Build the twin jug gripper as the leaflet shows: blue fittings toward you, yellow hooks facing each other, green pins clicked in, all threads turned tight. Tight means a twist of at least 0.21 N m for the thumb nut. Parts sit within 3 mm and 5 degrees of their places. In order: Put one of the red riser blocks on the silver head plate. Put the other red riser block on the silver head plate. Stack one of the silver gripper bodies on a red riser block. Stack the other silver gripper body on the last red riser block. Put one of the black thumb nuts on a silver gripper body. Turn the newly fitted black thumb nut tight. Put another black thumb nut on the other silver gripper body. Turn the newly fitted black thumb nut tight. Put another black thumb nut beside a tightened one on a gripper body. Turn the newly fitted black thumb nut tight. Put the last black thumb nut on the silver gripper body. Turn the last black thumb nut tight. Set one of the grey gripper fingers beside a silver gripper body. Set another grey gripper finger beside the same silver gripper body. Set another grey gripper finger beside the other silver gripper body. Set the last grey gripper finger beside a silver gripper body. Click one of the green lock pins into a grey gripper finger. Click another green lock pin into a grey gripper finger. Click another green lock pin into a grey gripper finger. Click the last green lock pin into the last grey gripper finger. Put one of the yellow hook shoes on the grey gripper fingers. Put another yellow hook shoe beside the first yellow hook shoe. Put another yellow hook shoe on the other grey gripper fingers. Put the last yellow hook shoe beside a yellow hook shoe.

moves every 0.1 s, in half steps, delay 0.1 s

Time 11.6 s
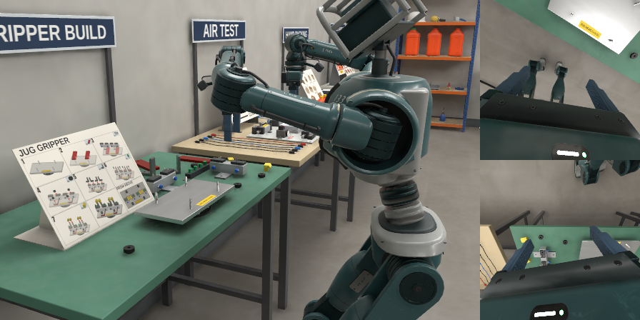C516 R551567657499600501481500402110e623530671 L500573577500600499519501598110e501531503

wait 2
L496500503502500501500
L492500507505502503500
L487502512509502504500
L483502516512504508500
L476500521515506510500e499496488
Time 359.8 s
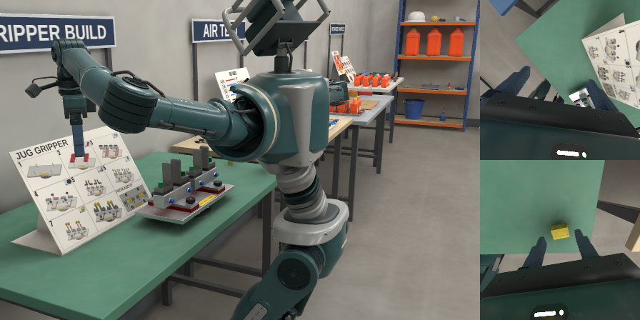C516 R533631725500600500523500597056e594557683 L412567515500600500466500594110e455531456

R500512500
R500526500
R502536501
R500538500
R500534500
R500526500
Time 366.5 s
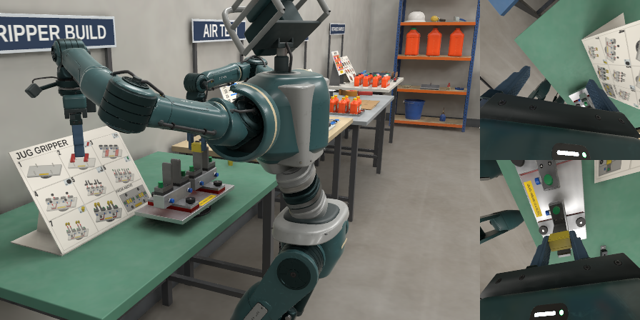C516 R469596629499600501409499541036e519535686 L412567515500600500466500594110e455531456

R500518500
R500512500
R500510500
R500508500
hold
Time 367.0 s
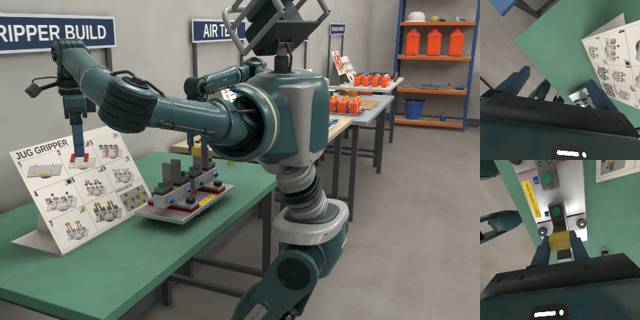C516 R469600629499600501409499541036e518537686 L412567515500600500466500594110e455531456

hold
R500506500500502500512
hold
R500502500
hold
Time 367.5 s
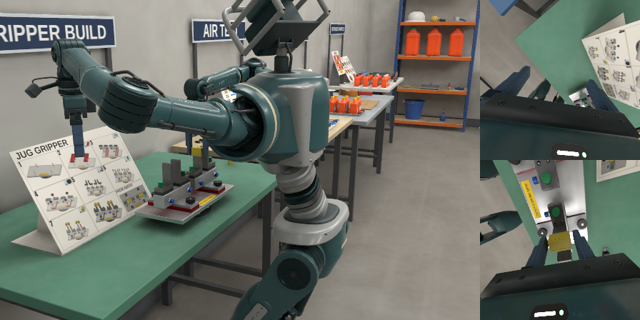C516 R469601629499600501409499542048e518537686 L412567515500600500466500594110e455531456

hold
hold
R500482500e502484496
R500460500
R500432500
R500416504500502500508
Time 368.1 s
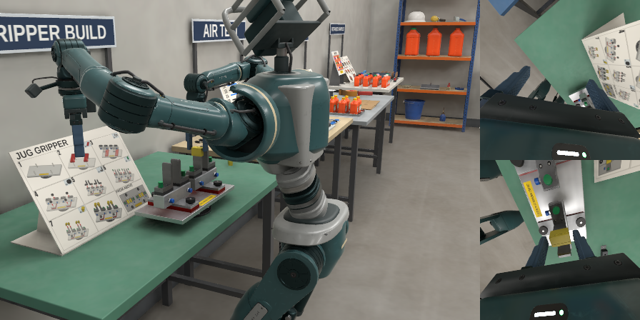C516 R469595629499600501409499542048e519535685 L412567515500600500466500594110e455531456

R504424520500518500500
R507448539501540498500
R511480559501560498500
R514504570500570500500e555506521
R515516572500574500500e555508519
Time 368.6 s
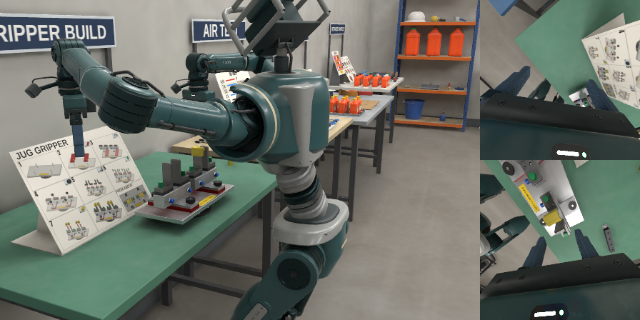C516 R471581639500600501428499569056e526529687 L412567515500600500466500594110e455531456

R515518572501574498500
R513518572501574498500
R514520574501574498500
R514522574501574498500
R515522572500574500500
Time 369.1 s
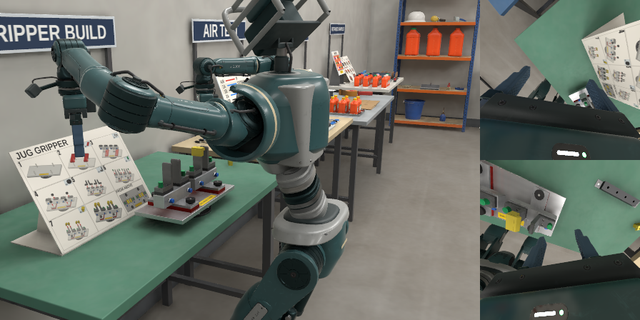C516 R475586659501600501489499599056e541534692 L412567515500600500466500594110e455531456

R513522572502574501500
R513524572501574498500e536514504
R512526573501574498500e532510503
R512526573501574498500
R514526574500574500500
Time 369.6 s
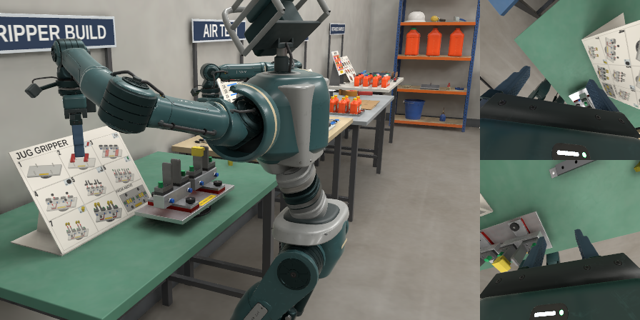C516 R479592678501600500555499584056e552538694 L412567515500600500466500594110e455531456

R515526572500574500500
R513528572501574498500
R512528573501574498500
R512530573503574499500
R514530574502576501500
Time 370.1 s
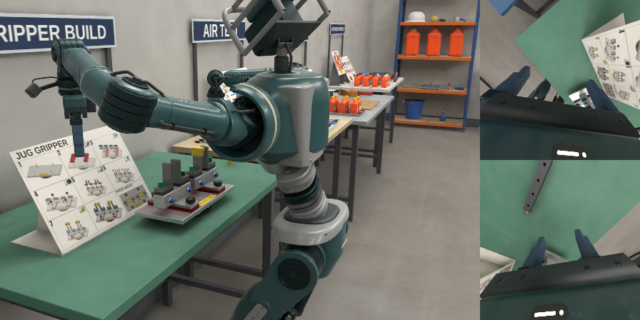C516 R483599696501600499593499536056e558543694 L412567515500600500466500594110e455531456

R514530574500574500500e504504500
R514532574500574500500
R512532573501574498500
R513536572501574498500
R512538573501574498500
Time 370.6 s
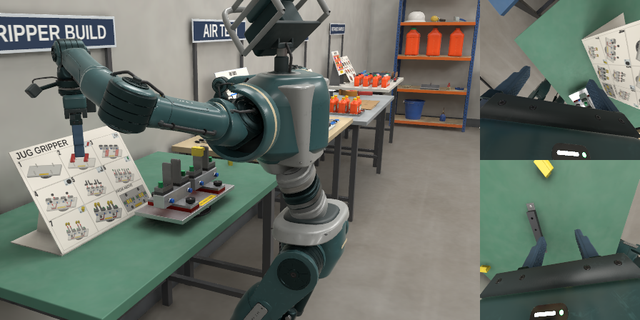C516 R487607716500600499595499468056e559545694 L412567515500600500466500594110e455532456

R512540573500574500500
R512542573502574501500
R513544572503572499500
R512546564501566498500
R510548556500558500500
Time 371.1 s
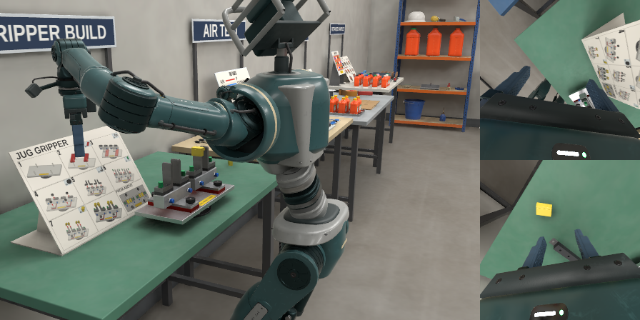C516 R491620737500600500548500412056e553548695 L412567515500600500466500594110e455532456

R509546545500544500500e467516499
R506540532500530500500e470512496
R503530517502516501500
R501520507503508499500
R501510503
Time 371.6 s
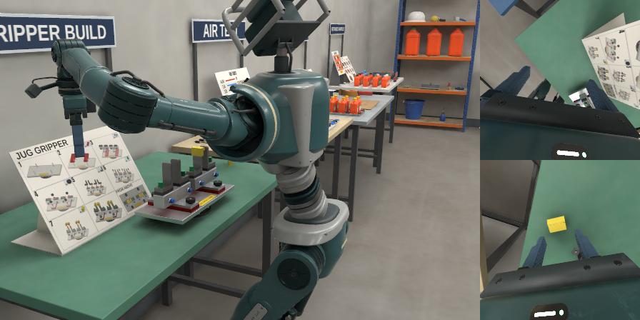C516 R493630745500600500519500402056e544553695 L412567515500600500466500594110e455532456

R500504500500500500500
hold
hold
hold
R509508504
R514520507
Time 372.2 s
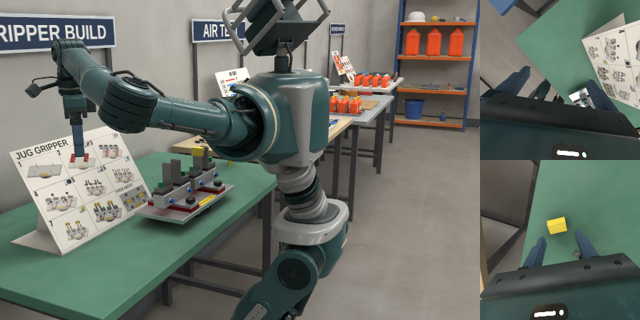C516 R493631746500600500518500402056e543553694 L412567515500600500466500594110e455531456

R513532506
R505538503
R502536501
R500528500
R500518500
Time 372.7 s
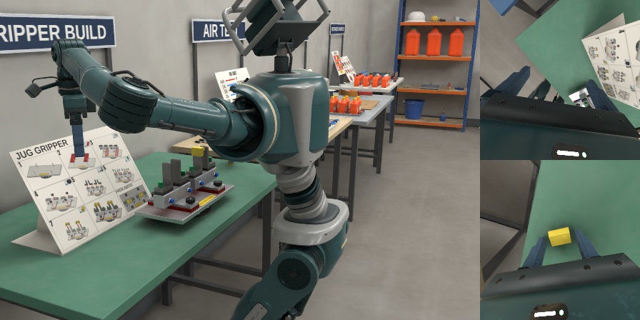C516 R495639747500600500518500402056e542557694 L412567515500600500466500594110e455531456

R500510500
hold
R500502500
R500500500500500500460
R500500500500500500460
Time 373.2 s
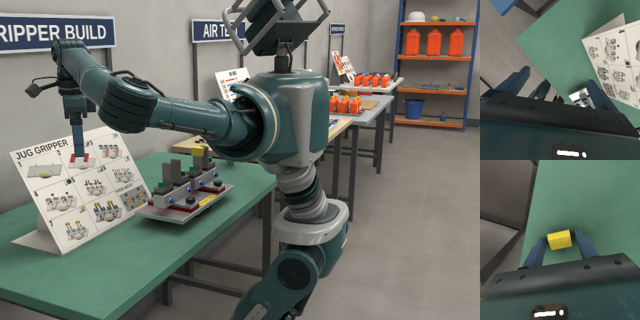C516 R495641747500600500518500402056e541559694 L412567515500600500466500594110e455531456

R500500500500500500460
R500500500500500500460
R500500500500500500490
R500500500500500500490
R500500500500500500490
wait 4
R500484500500498500500
R498464495500494500500
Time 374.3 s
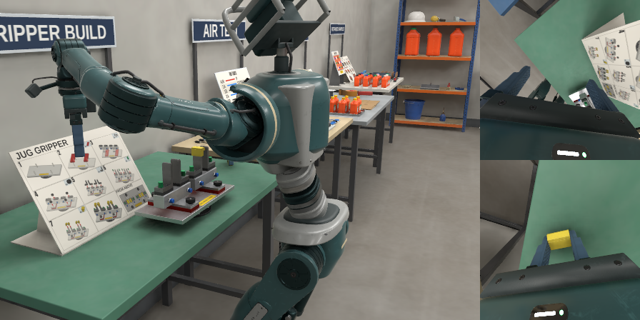C516 R495641747500600500518500402036e541559694 L412567515500600500466500594110e455531456

R496440480500478500500
R494426463500458500500
R489426450500440500500
R488438445500430500500
R487448442500428500500
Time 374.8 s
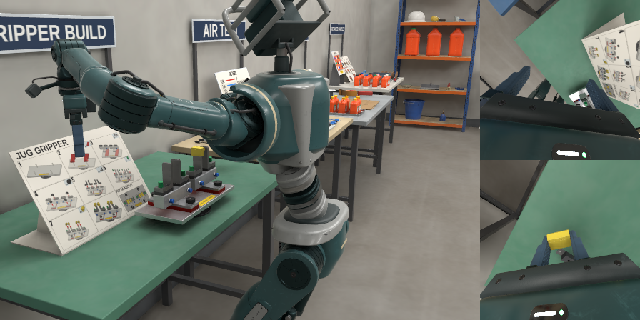C516 R493625738500600501551501414036e551551695 L412567515500600500466500594110e455531456

R488454440499426502500
R488460438499426502500
R488464440500428500500
R488468440500428500500e510486498
R488468440500426500500
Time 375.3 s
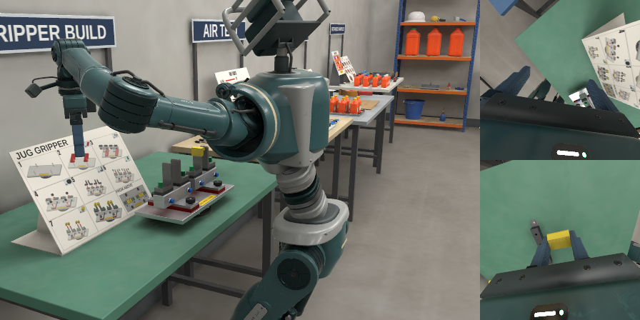C516 R489613722500600501594501465036e559547695 L412567515500600500466500594110e455531456

R488470440500426500500
R488472440500428500500
R488474440497428501500
R488474440497428501500
R488476440500426500500
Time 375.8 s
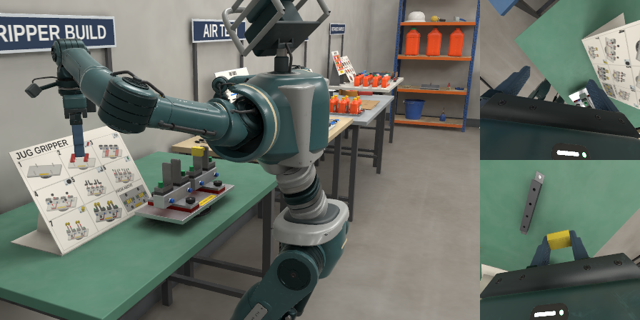C516 R486606706500600500595500532036e561545694 L412567515500600500466500594110e455532456

R487476442502426501500
R487478442499428502500e489484499
R488478440497428501500e487486500
R488480440499426502500e487490500
R488482440500426500500
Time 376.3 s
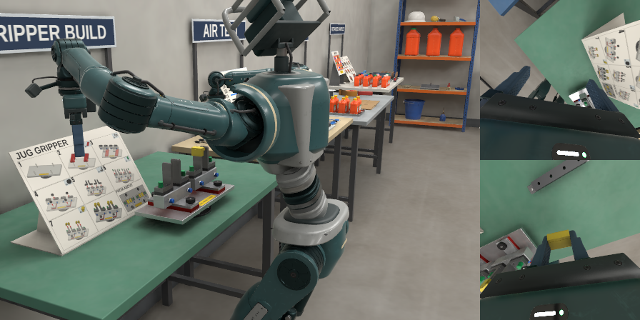C516 R483600692500600500559500581036e558543694 L412567515500600500466500594110e455531456

R487482442500428500500
R488482440499428502500
R488484440499426502500
R488484440500426500500
R488484440500428500500e470480496
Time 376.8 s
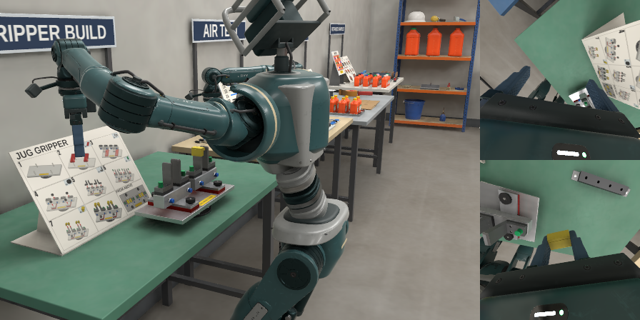C516 R479595676499600501495499600036e553541694 L412567515500600500466500594110e455531456

R487486442497428501500
R488486443497428501500
R488488443499430502500
R490492448499436502500
R489494454500444500500
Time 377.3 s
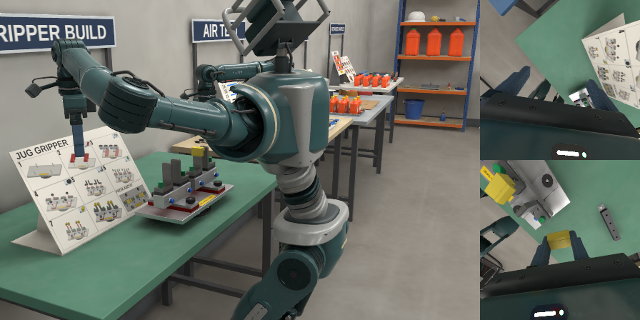C516 R475591659499600500430499571036e544537693 L412567515500600500466500594110e455532456

R491496464500456500500
R494500472500466500500
R496504482497478501500
R498504490497486501500e495494497
R500502496500494500500
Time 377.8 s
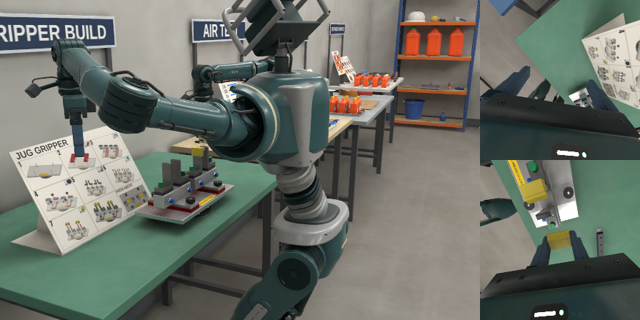C516 R473591651500600499410500544036e538536692 L412567515500600500466500594110e455532456

hold
hold
R500500500500500500500
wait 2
R500500482
R502502465502500501500
R503504454
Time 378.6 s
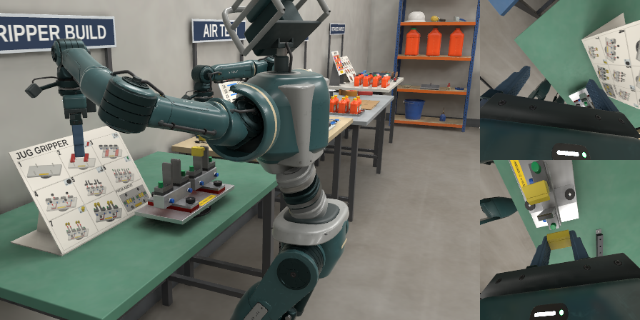C516 R474591649500600500409500542036e536535691 L412567515500600500466500594110e455531456

R503508454502500501500
R502510465
R501512480
R502512492
R501512498
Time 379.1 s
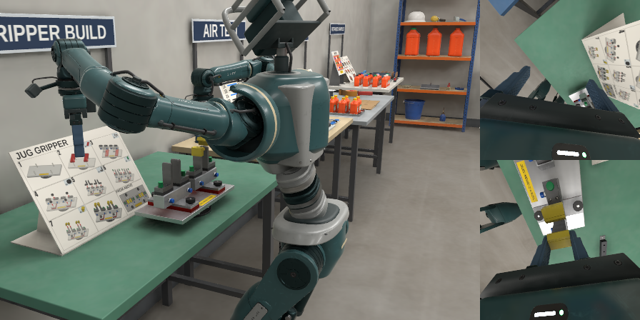C516 R474593640499600501409499542036e530534690 L412567515500600500466500594110e455531456

R500512500
R500512500
hold
hold
hold
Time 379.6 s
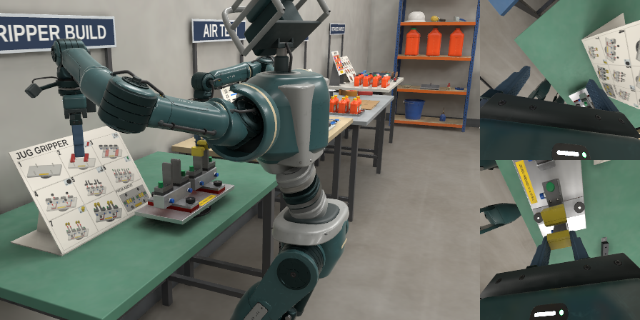C516 R474596639499600501409499542036e530535690 L412567515500600500466500594110e455531456

R500508500
R500516500
R500518500
R500514500
R500510500
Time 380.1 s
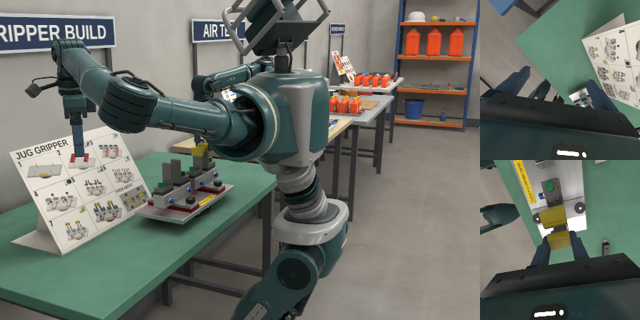C516 R474599639499600501409499542036e530536690 L412567515500600500466500594110e455531456

R500508500
hold
hold
R500508500500500500512
hold
hold
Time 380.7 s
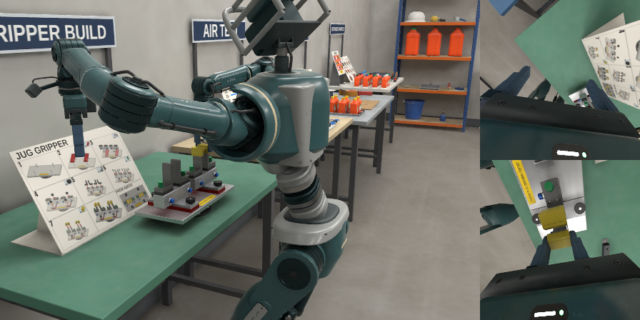C516 R474600639498600501409498542040e529537690 L412567515500600500466500594110e455531456

hold
hold
hold
R500482500
R500460500
R500438500500508500500e509470496
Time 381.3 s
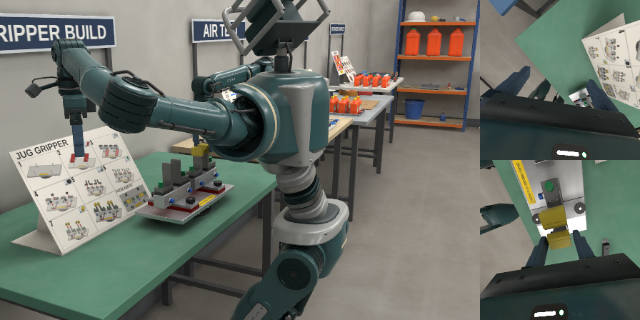C516 R474598639498600501409498542048e529537690 L412567515500600500466500594110e455531456

R500428500500518500500e508464493
R500438500501524498500
R500456500501526498500
R500474500500524500500
R500484500500520500500
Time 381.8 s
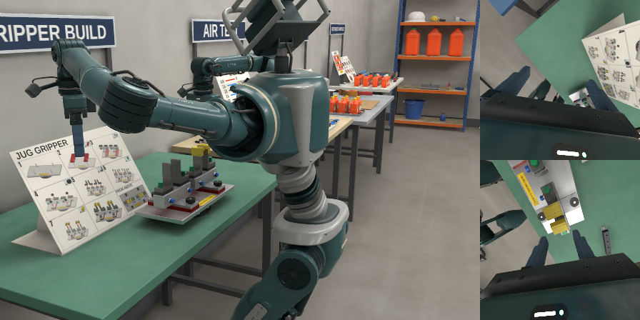C516 R474583639499600502419498558048e531529689 L412567515500600500466500594110e455531456

R500490500500514500500
R500494500500508500500
hold
hold
hold
B499498504
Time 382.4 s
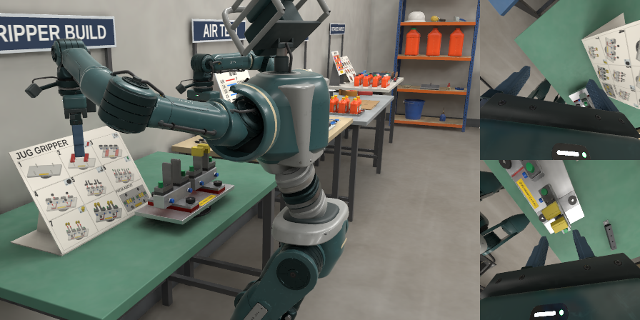C516 R474581639499600502424498565048e531528688 L412567515500600500466500594110e455531456

B497495511
B494492519
B492489527
B490485535
B488482542
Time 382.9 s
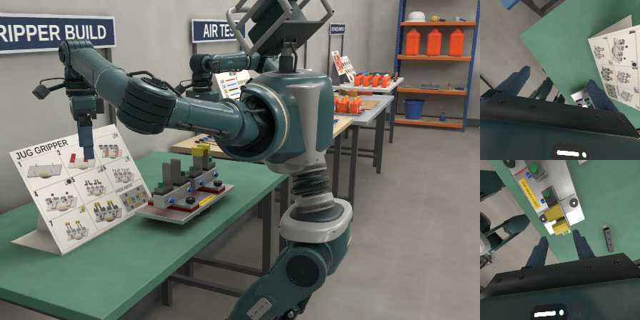C516 R473581637499600502420498560048e528528690 L419567509500600500460500592110e464531454

B486479548
B484476554
B483473561
B482471566
B481469571
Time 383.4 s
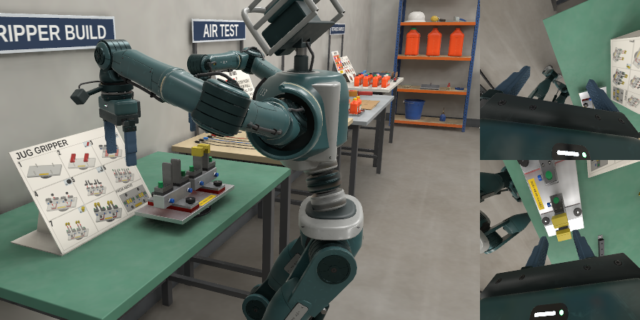C516 R471581631498600501410498543048e516528693 L444567495500600500443500582110e497531450

B480467575
B479466579
B478465581
B477463583
B477462584
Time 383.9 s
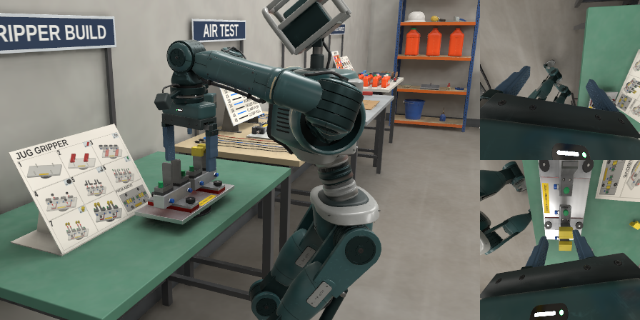C516 R471581623498600501402498519048e496528694 L479567484500600500424500565110e546532455

R499500502 B478462585
B478463585
B478463584
B478464582
B478465579
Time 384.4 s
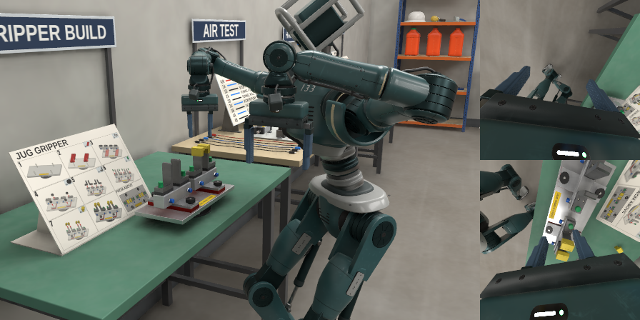C516 R473581613498600500401498487048e475528688 L524567484500600500408500538110e596532476

B479467576
B480468572
B482470568
B483473563
B484476557
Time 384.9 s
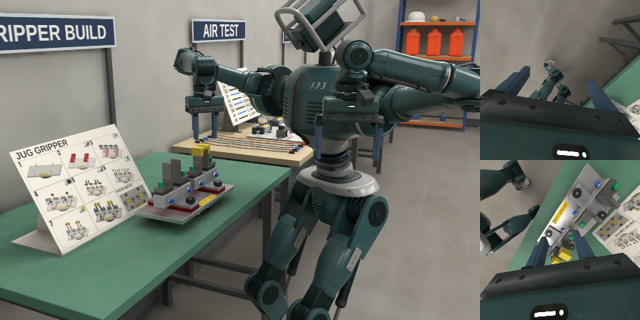C516 R478581605498600500409498458048e458528678 L565567497500600500400500509110e634532508

B486478551
B488481544
B489484537
B491488529
B494491522
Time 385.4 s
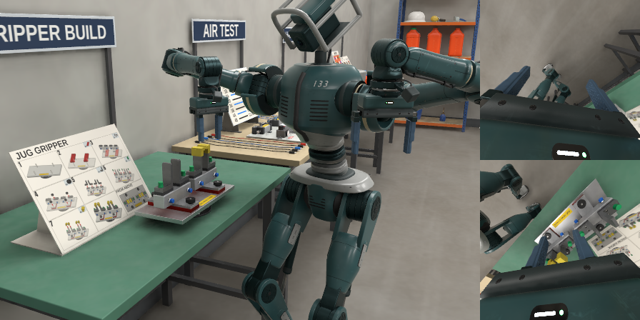C516 R481582601498600499417498444048e449528669 L584567508500600500400500493110e653532533

B496494514
hold
hold
hold
hold
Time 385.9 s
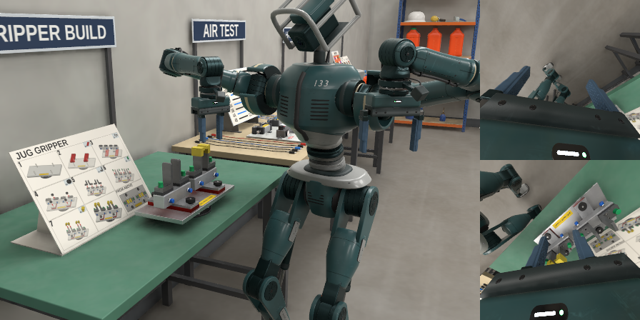C516 R482581600498600499419498441048e448528667 L590567512500600500401500489110e657531540

hold
R497486505500502500508
R496474513500504500500
R483482543500516500500
R467502575500528500500
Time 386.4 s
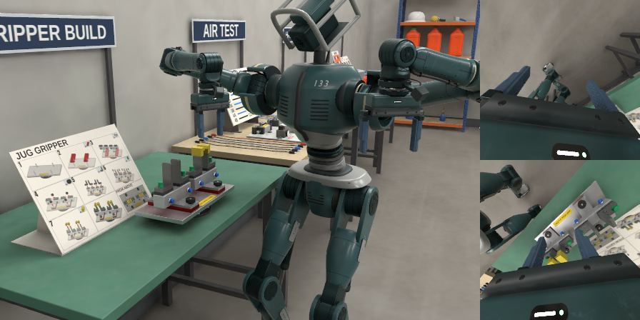C516 R482579601498600499419498442056e448527669 L590567512500600500401500489110e657531540

R454516591500536500500
R448522590500538500500
R444528586503538499500
R440530584503538499500
R437532580502538501500
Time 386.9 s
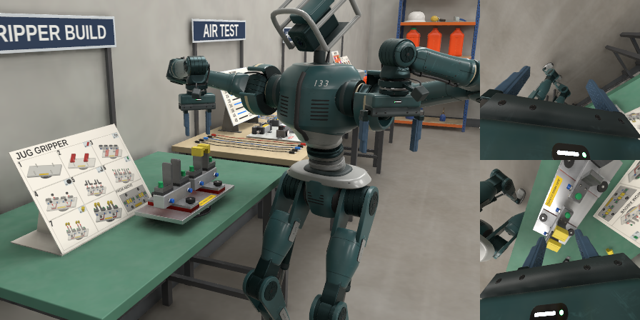C516 R468583625499600499404499473056e449538695 L590567512500600500401500489110e657531540

R436534575500538500500
R431536571500538500500
R427536569502540501500
R425538565502540501500
R422538562500538500500e538532541
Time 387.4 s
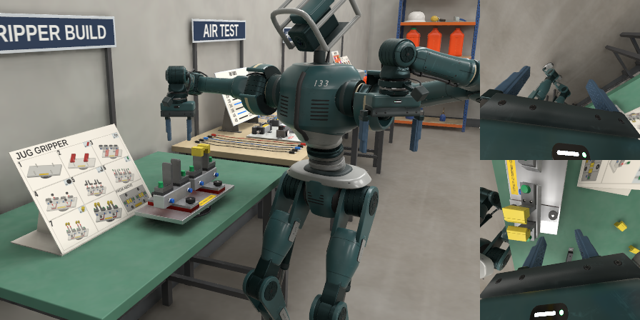C516 R450593645499600500400499509056e459552718 L590567512500600500401500489110e657531540

R418540557500538500500e528528530
R415542554500538500500
R412546550502538501500
R411546545499540502500
R408548541499540502500
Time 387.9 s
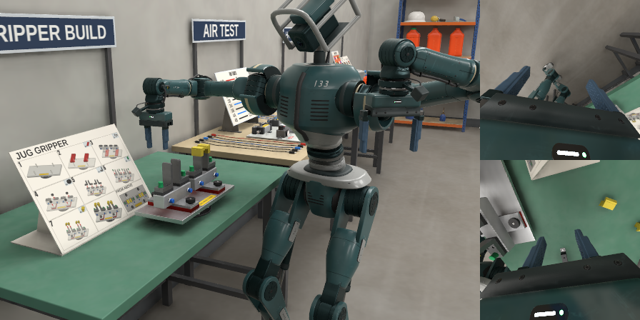C516 R428604661500600500410500543056e466557725 L590567512500600500401500489110e657532540

R407552538500538500500
R406554531500536500500
R408556523499534502500
R418556517501530503500
R429554512501524503500
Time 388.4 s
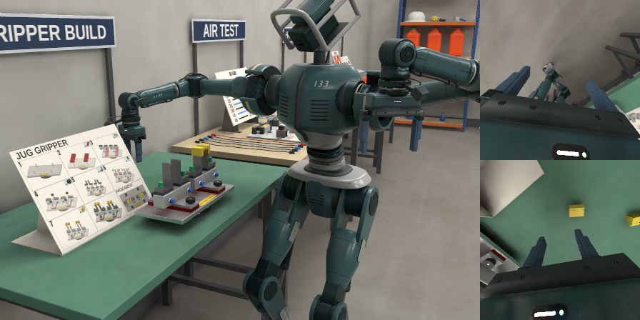C516 R404619670501600500429501571056e462554721 L590567512500600500401500489110e657532540

R448548505499516502500
R464542500499510502500
R481530497499506502500
R490520497
R496510498
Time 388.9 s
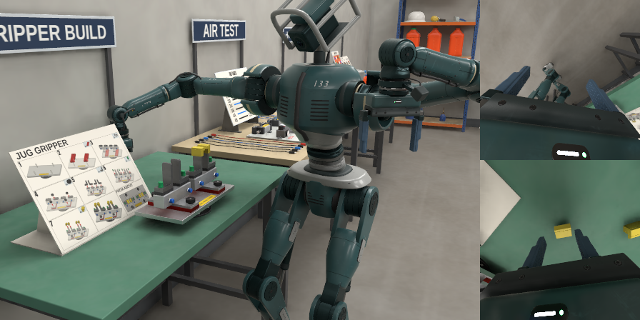C516 R394629672500600500438500578056e455553712 L590567512500600500401500489110e657532540

hold
hold
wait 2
R504498506500504500500
R507498513500506500500
R505500512
